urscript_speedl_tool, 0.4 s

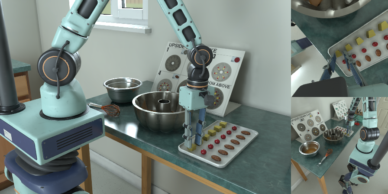R 161 432 789, 0 100 -1, 86 0 50, 32. Base. Camera 473, 0 34 94, 100 0 0

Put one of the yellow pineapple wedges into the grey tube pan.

speedl(in_tool([0.000, 0.001, 0.023, 0.00, 0.00, 0.00]), a=5)
rq_move(197)
set_base([0.000, 0.000, 0.000])
